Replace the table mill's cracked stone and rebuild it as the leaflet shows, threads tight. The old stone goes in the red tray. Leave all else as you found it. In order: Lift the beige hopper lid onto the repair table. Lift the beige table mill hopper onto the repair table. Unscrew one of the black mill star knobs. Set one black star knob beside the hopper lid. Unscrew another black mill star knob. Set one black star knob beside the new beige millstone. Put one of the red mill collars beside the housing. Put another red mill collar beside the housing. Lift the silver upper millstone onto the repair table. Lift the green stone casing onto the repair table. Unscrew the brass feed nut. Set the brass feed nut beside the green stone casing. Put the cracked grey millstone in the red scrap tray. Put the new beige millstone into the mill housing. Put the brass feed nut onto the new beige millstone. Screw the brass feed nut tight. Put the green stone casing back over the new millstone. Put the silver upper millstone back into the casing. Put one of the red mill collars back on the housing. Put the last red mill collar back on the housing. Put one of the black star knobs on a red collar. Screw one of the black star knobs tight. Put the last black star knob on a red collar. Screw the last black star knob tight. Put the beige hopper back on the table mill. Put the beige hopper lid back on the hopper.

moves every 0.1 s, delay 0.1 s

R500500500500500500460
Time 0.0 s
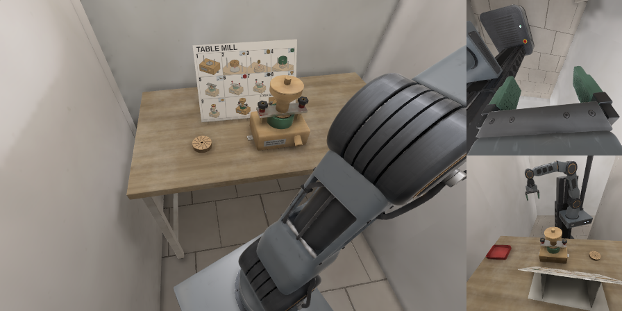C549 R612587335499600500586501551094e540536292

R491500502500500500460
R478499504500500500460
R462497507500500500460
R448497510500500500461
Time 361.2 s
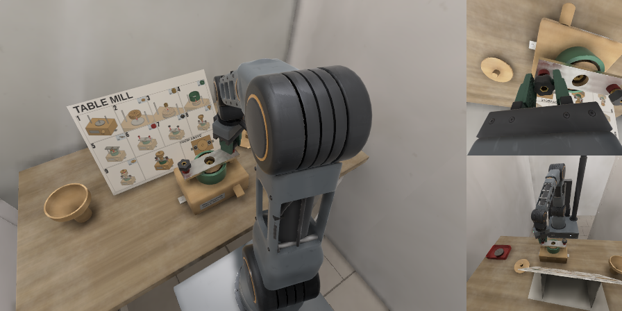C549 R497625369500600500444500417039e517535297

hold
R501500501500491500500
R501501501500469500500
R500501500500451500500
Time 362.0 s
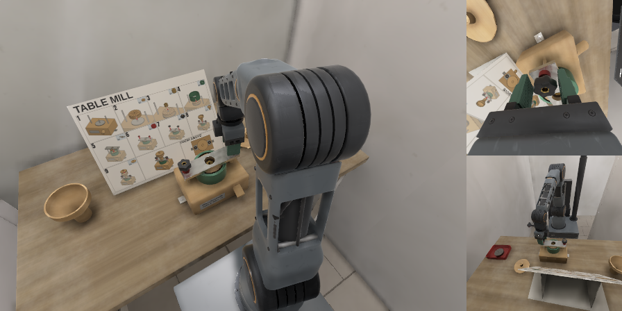C549 R498625369500600500547500412046e517535297

R500500500500443500500
R500500500500442500500
R500499500500443500500
R500499500500443499500
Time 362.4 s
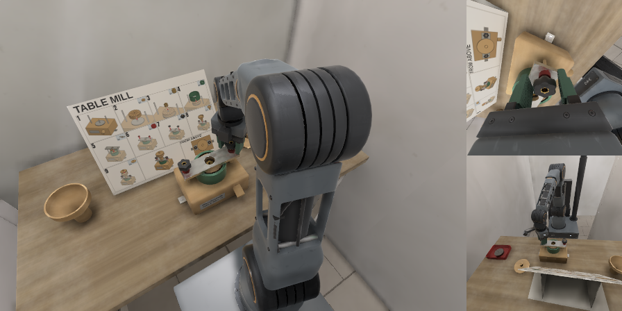C549 R498625369500600500599500489046e517535297

R500500500500443499500
R500500500500443500500
R500500500500443500500
R500500500500442499500
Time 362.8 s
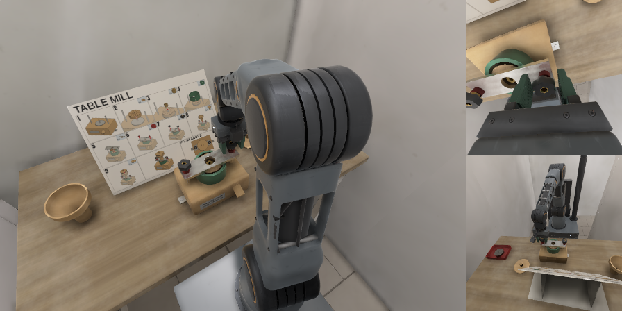C549 R498625369500600500572500569046e517535296

R500500500500442499500
R500500500500443500500
R500500500500443500500
R500500500500443499500
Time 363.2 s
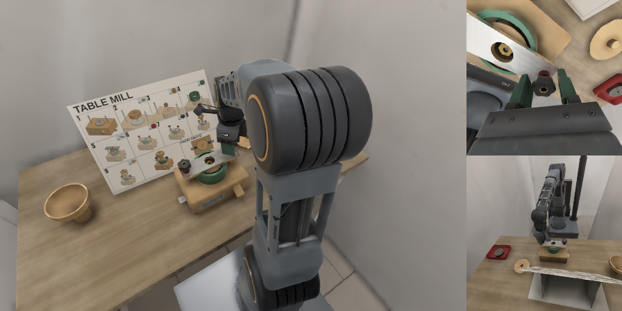C549 R498625369499600500504500600046e517535296

R500500500500443499500
R500500500500442500500
R500500500500442500500
R500499500500443500500
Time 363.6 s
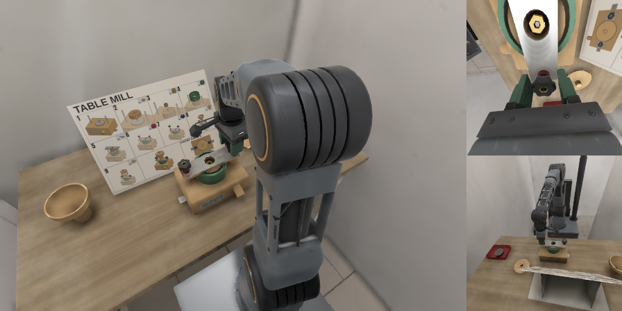C549 R498625369500600500426500567046e517535297

R500499500500443499500
R500500500500452499500
R500500500500474500500
hold
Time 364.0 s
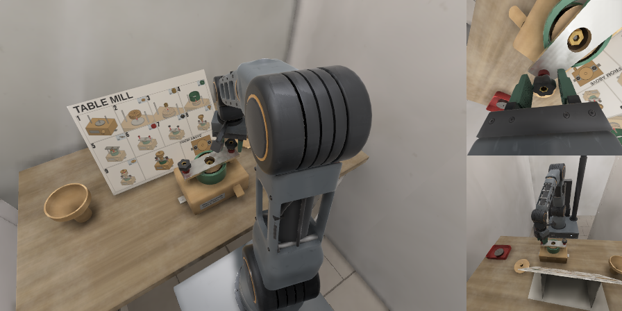C549 R498625369500600500400500508046e517535297

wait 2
R500500500500500500460
R500500500500500500460
R500500500500500500460
hold
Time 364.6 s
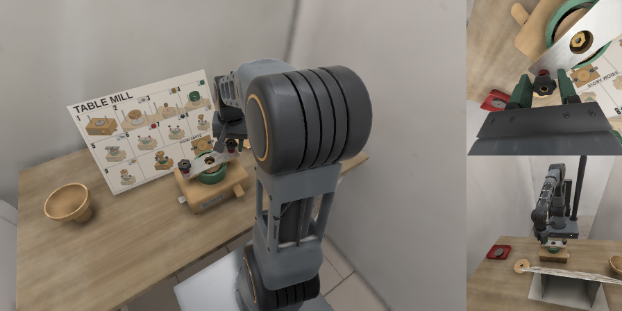C549 R498625369500600500400500507042e517535297

R500500500500500500463
hold
R500500500500509500500
R500500500500532500500
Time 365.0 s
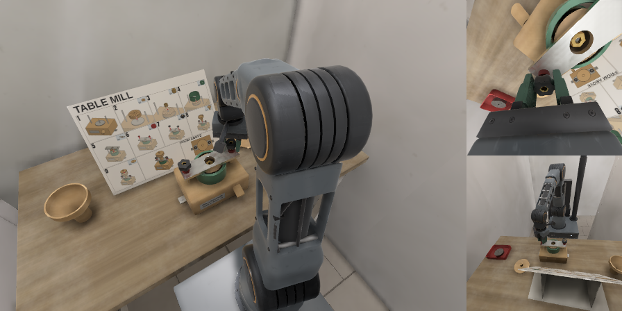C549 R498625369500600500400500509032e517535297

R500500500500550500500
R500500500500556500500
R500500501500557501500
R500500501500557501500
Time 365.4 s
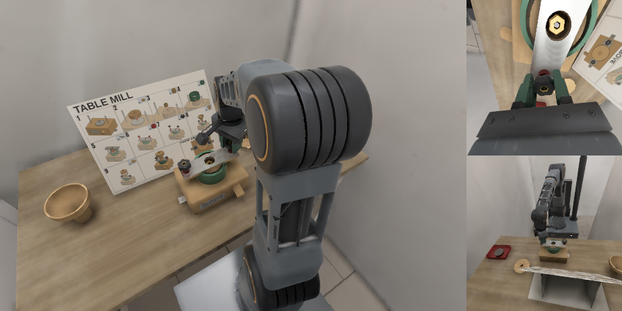C549 R498625369500600500440500580032e517535297

R499500501500557501500
R499500501501558501500
R499500501501558501500
R499500501501558501500
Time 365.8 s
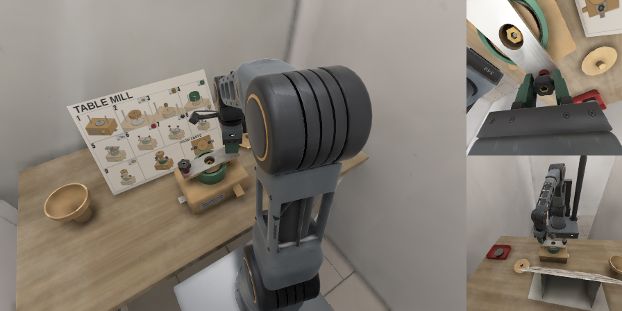C549 R498625369500600500512500599032e517535297

R499500501501557500500
R499500502501557500500
R499500502501557500500
R500500502501557500500
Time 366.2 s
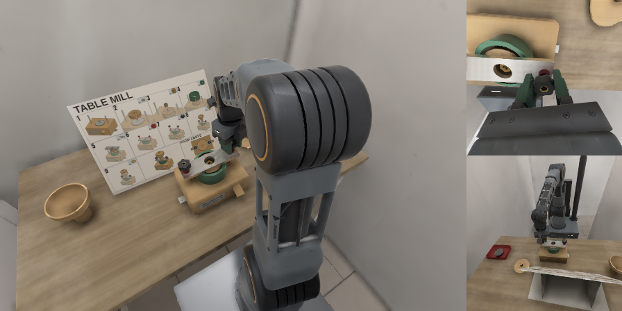C549 R498625369500600499584500554032e517535297

R500500502501558500500
R500500502501558500500
R500500502501557500500
R500500502501557500500
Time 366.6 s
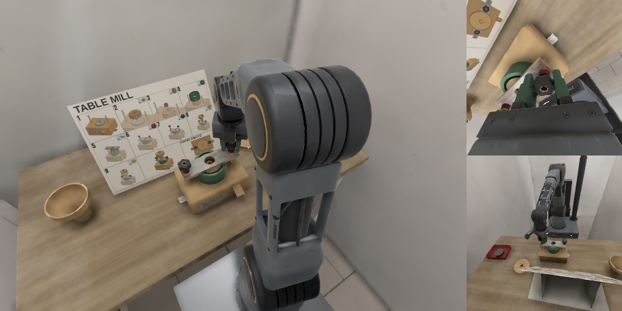C549 R498625369500600499596500471032e517535297

R500500502501558500500
R500500502501558500500
R501500502501557500500
R501500502501557500500
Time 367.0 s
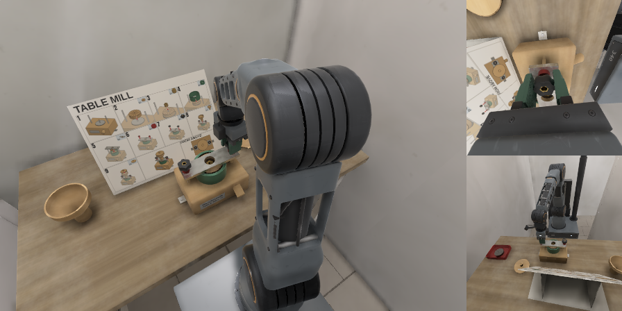C549 R498625369500600499529499404032e517535297

R501500501501557500500
R501500501500558500500
R501500501500549500500
R501500501500526499500
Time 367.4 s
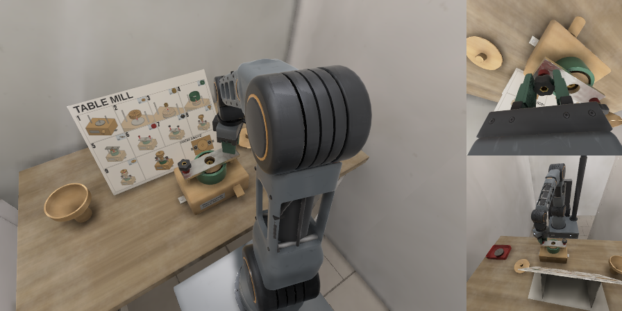C549 R498625369500600499456499410032e517535297

hold
hold
R501500501500500500514
hold
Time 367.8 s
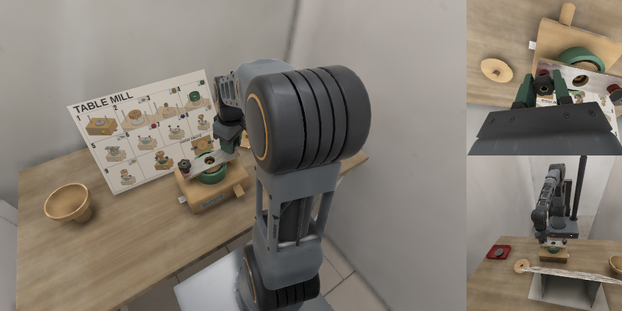C549 R498625369500600499444499417032e517535297

hold
hold
hold
hold
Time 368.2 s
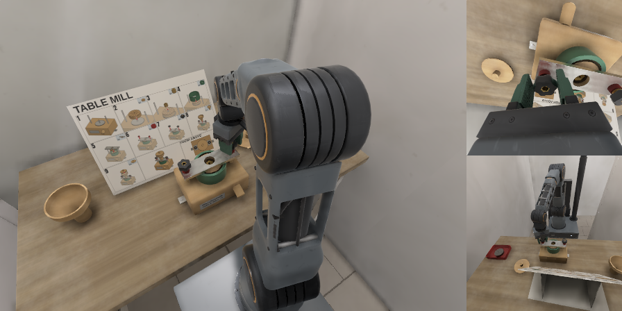C549 R498625369500600499443499418046e517535297

R500500500500498500500
R500500500500480500500
R500500500500457499500
R500500500500445499500
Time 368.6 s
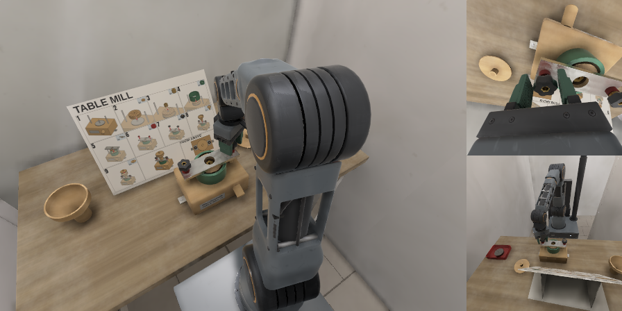C549 R498625369500600499463499407046e517535297

R500500500500443500500
R500500500500443500500
R500500500500443500500
R500500500500442500500
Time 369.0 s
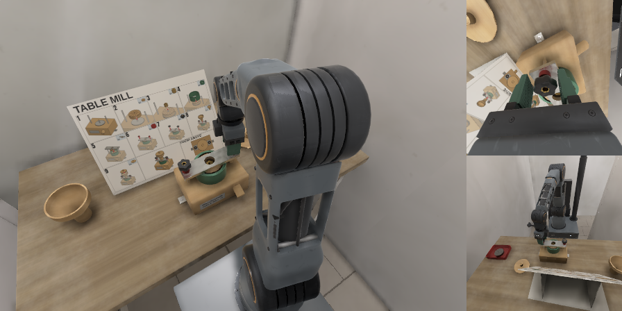C549 R498625369500600500546500411046e517535297

R500500500500442500500
R500500500500443500500
R500500500500443499500
R500500500500443499500
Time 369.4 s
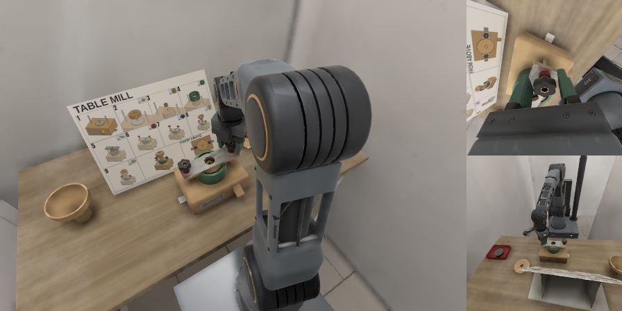C549 R498625369500600500599500489046e517535297

R500500500500443500500
R500500500500443500500
R500500500500443499500
R500500500500442499500
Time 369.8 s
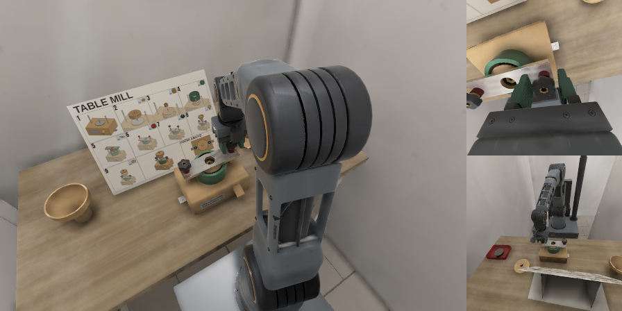C549 R498625369500600501572500569046e517535297

R500500500500442500500
R500500500500443500500
R500500500500443499500
R500500500500443499500
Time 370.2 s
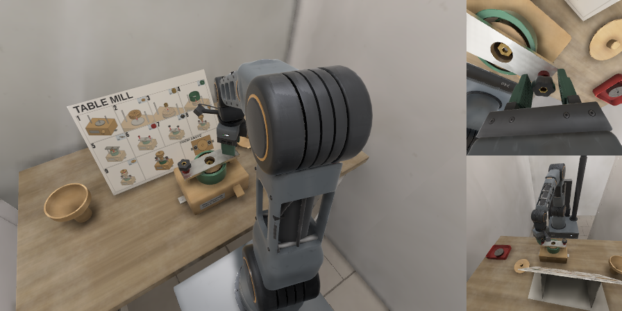C549 R498625369500600500504500600046e517535297

R500500500500442500500
R500499500500442500500
R500499500500443499500
R500500500500443499500
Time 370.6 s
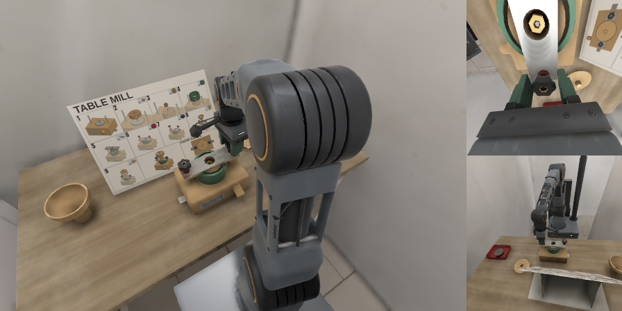C549 R498625369500600500426500567046e517535297

R500500500500444500500
R500500500500462500500
R500500500500485500500
hold
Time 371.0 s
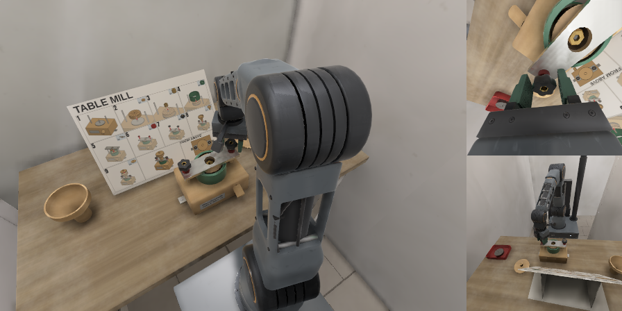C549 R498625369500600500400500507046e517535297

hold
R500500500500500500460
R500500500500500500460
R500500500500500500460
hold
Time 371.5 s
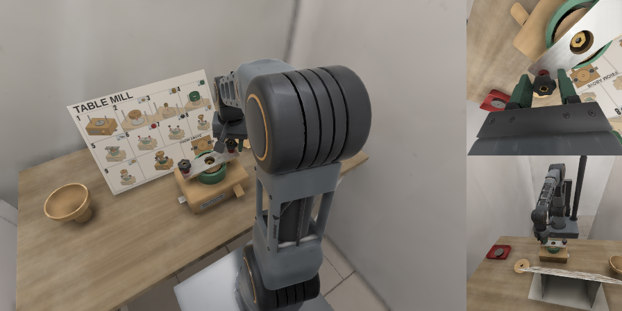C549 R498625369500600500400500507033e517535297

R500500500500500500463
hold
R500500500500510500500
R500500500500532500500
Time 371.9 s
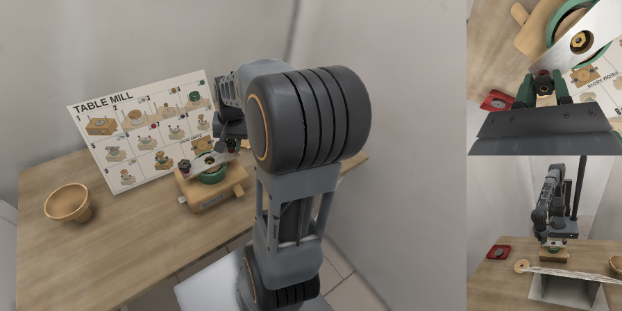C549 R498625369500600500402500519032e517535297

R500500500500550500500
R500500500500556500500
R499500500500557501500
R499500500500557501500
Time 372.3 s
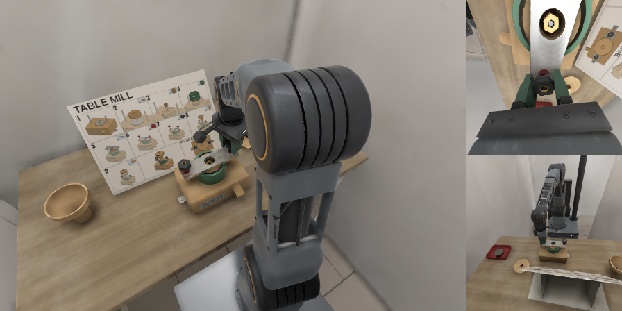C549 R498625369500600500440500580032e517535297

R499500501500557501500
R499500501500558501500
R499500501501558501500
R499500501501557501500
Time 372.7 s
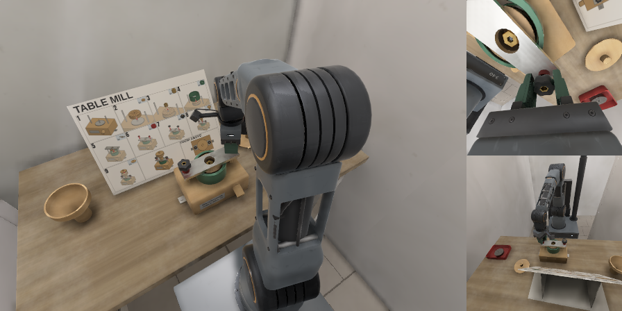C549 R498625369500600500523500597032e517535297

R499500502501557501500
R499500502501558500500
R499500502501558500500
R499500502501558500500
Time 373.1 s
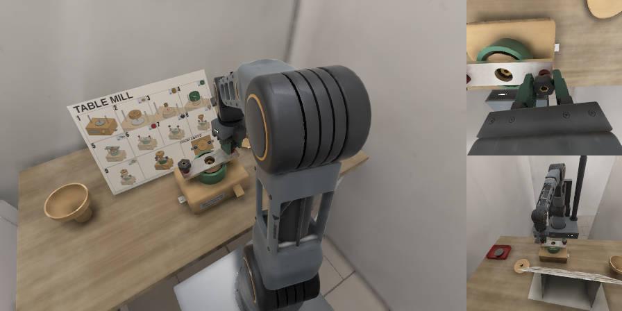C549 R498625369500600499589500545032e517535297

R499500502501557500500
R500500503501557500500
R500500503501557500500
R500500503501558500500
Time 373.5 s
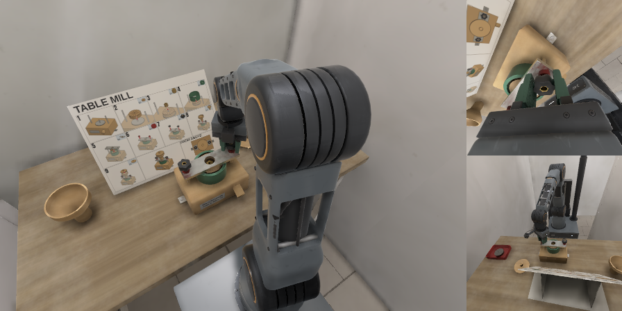C549 R498625369500600499592500461032e517535297

R500500502501558500500
R501500502501557500500
R501500502501557499500
R501500502501558499500
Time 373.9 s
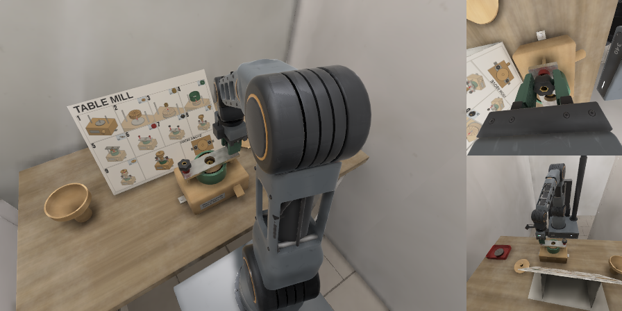C549 R497625369500600499529499404032e517535297

R501500502501558500500
R501500501500557500500
R501500501500548499500
R501500501500526499500
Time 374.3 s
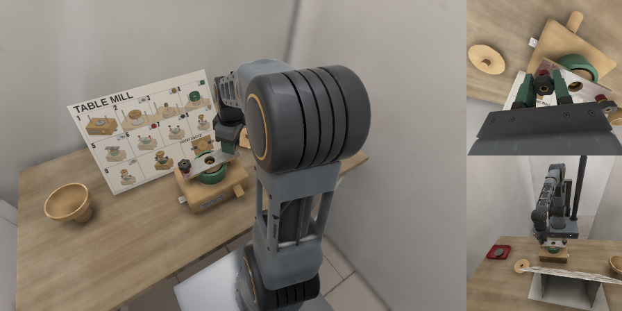C549 R497625369500600499450499414032e517535297

hold
R501500501500501499500
hold
hold
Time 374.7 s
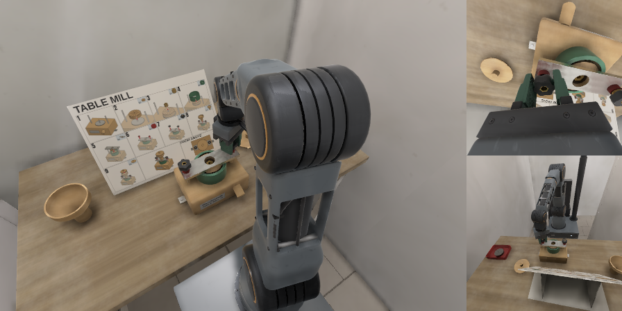C549 R497625369500600500444499417032e517535297

R501500501500499500514
hold
hold
R501500500
hold
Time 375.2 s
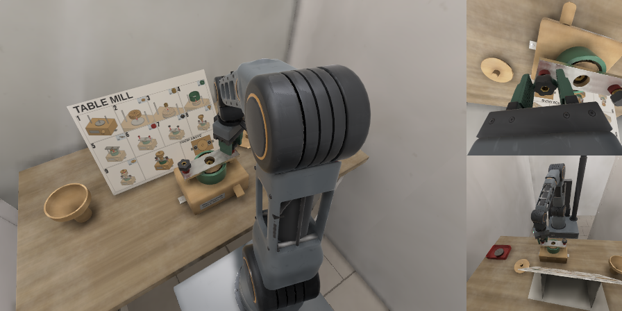C549 R498625369500600500444499417046e517535297

hold
R500500500500491499500
R500500500500469499500
R500500500500451500500
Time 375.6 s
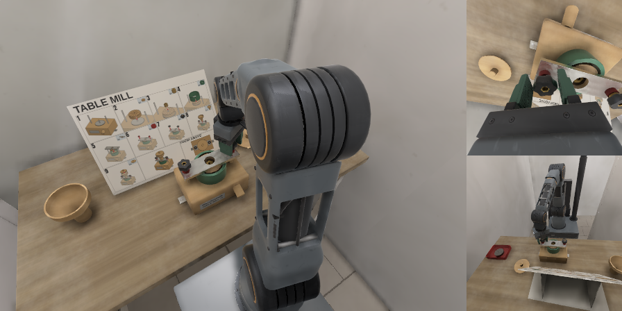C549 R498625369500600500463500407046e517535297

R500500500500444500500
R500500500500442500500
R500500500500442500500
R500500500500442500500
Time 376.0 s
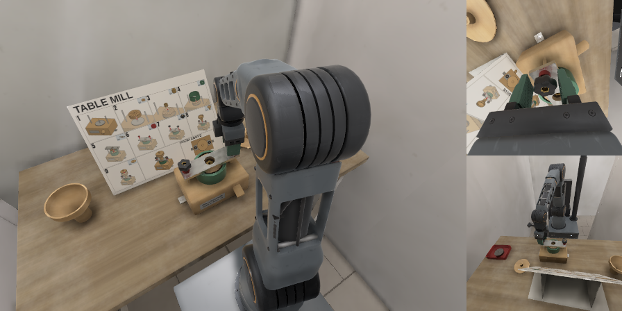C549 R498625369500600500547500412046e517535297

R500500500500443500500
R500500500500443499500
R500500500500443499500
R500500500500443500500
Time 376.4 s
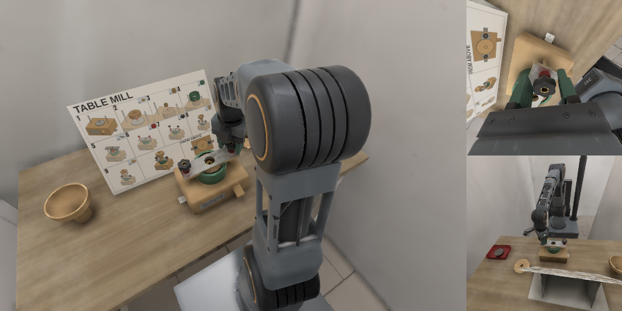C549 R498625369500600500598500479046e517535297

R500500500500443500500
R500500500500443499500
R500500500500442499500
R500500500500442500500
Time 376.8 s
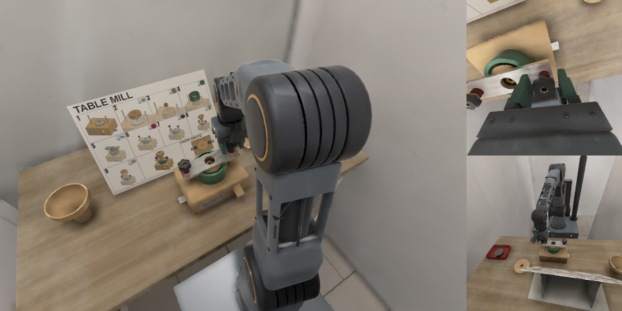C549 R498625369500600501572500570046e517535297

R500500500500443500500
R500500500500443499500
R500500500500443499500
R500500500500443500500
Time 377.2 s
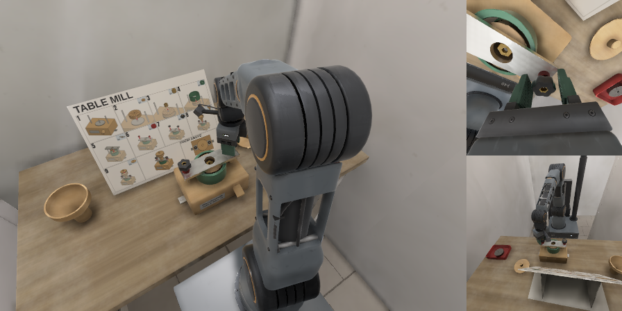C549 R498625369500600500504500600046e517535297

R500500500500443500500
R500500500500442499500
R500500500500442499500
R500499500500443500500
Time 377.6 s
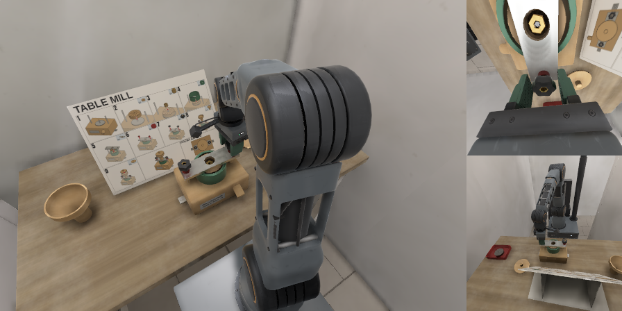C549 R498625369500600500419500559046e517535297

R500499500500443500500
R500500500500452500500
R500500500500474500500
hold
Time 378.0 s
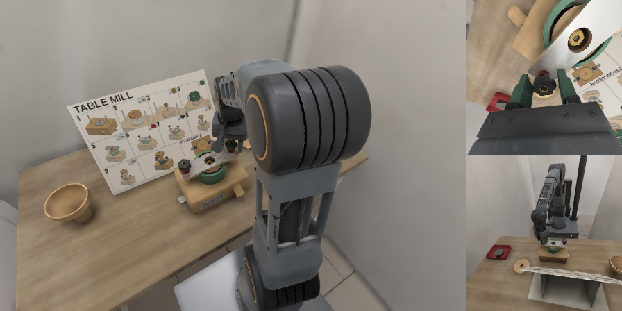C549 R498625369499600500400499507046e517535297

hold
R500500500500500500460
R500500500500500500460
R500500500500500500460
hold
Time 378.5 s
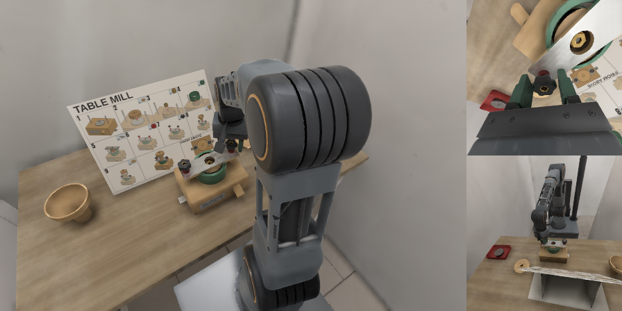C549 R498625369499600500400499507043e517535297

hold
R500500500500500500462
hold
hold
R500500500500502500500
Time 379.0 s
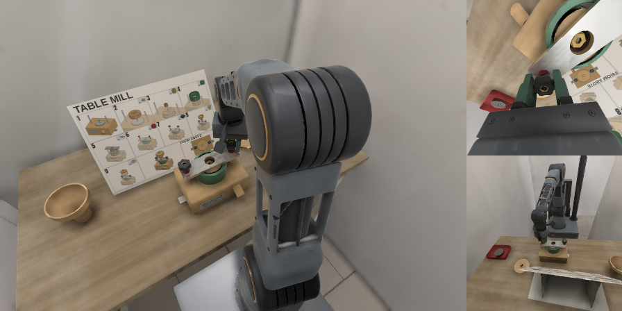C549 R498625369499600500400499507032e517535297

R500500500500520500500
R500500500500543500500
R500500500500554500500
R500500500500557500500
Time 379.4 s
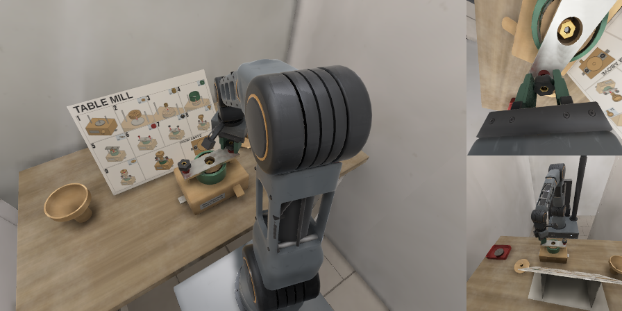C549 R498625369500600500418500557032e517535297

R500500500500557500500
R499500501500557501500
R499500501500557501500
R499500501500558501500
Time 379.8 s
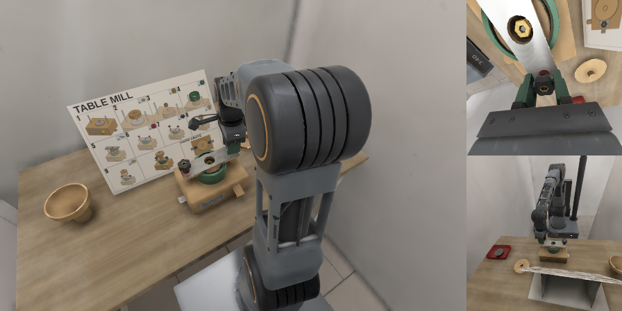C549 R498625369500600500490500600032e517535297

R499500501500558501500
R499500501501558501500
R499500502501557501500
R499500502501557501500
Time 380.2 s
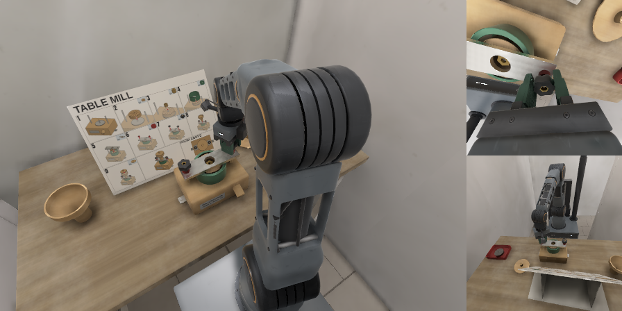C549 R498625369500600499577500563032e517535297

R499500502501558501500
R500500502501558500500
R500500502501557500500
R500500502501557500500
